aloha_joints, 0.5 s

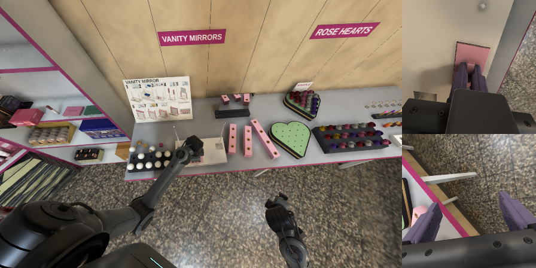R joints -6 36 -26 124 -10 -88 -37, 410 -269 120, 43 -27 -86, -89 5 -46, 94. L joints 1 -2 -5 98 -10 -100 -41, 437 191 46, 0 0 -100, -82 -57 0, 11. Torso joints 580. Base. Head 29 61. Camera 217 32 836, 43 24 -87, 49 -87 0
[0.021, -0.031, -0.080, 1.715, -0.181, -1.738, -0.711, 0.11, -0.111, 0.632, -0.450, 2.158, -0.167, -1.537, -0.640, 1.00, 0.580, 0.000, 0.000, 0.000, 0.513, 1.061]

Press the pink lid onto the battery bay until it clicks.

[0.017, -0.022, -0.086, 1.668, -0.180, -1.687, -0.703, 0.00, -0.114, 0.632, -0.446, 2.160, -0.167, -1.538, -0.643, 1.00, 0.579, 0.000, 0.000, 0.000, 0.513, 1.061]
